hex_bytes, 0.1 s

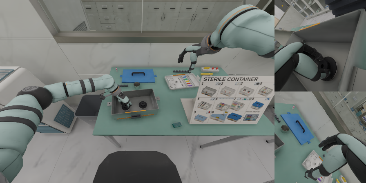R 220 257 358, 0 100 0, -24 0 97, 66, tips 13 0 104, 18 79 106, 3 79 105. L -80 549 311, 3 100 -1, -91 3 41, 22, tips 15 -21 104, 17 -56 106, 3 -56 105. Base. Head 0 44. Camera 579, 0 78 62, 100 0 0

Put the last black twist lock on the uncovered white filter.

7FB7FF8018008008002C280080080080080080080080080080280480180D800A0CE97800800800800800800800800800800800800800800
